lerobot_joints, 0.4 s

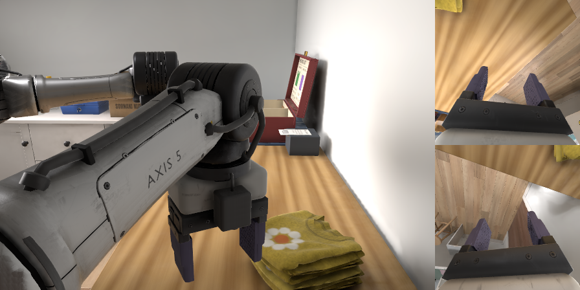R joints 89 49 -77 104 92 -101 -52, 518 -251 195, 0 0 -100, 96 30 0, 70. L joints 91 21 -80 108 95 -100 15, 442 20 196, 0 0 -100, -96 -29 0, 69. Torso joints 341. Base. Camera 486 -575 427, 9 95 -31, 99 -10 -1
{"right_j1.pos": 88.9, "right_j2.pos": 48.7, "right_j3.pos": -77.4, "right_j4.pos": 103.9, "right_j5.pos": 92.0, "right_j6.pos": -101.4, "right_j7.pos": -51.8, "right_grip.pos": 75, "left_j1.pos": 91.0, "left_j2.pos": 20.9, "left_j3.pos": -79.7, "left_j4.pos": 108.5, "left_j5.pos": 94.5, "left_j6.pos": -99.8, "left_j7.pos": 14.8, "left_grip.pos": 73, "t1.pos": 341.1, "forward.pos": 0.0, "left.pos": 0.0, "turn_left.pos": 0.0}

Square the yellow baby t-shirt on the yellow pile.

{"done": true}
